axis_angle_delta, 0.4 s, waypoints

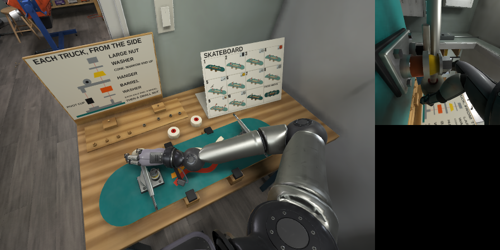R 438 2 107, 71 34 -61, 2 87 50, 67, tips 12 -2 104, 20 78 106, 5 78 106, -8 34 50. Base. Head -25 52. Camera 119 -34 635, 56 -26 -79, -42 -91 0

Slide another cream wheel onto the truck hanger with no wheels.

position: 0.0 -1.0 1.6; gripper: 6.9; thumb: 0.0 0.0 0.0; index: 0.0 0.1 0.0; middle: 0.0 0.1 0.0; ring: 0.0 0.0 0.5
base: 0.0 0.0 0.0
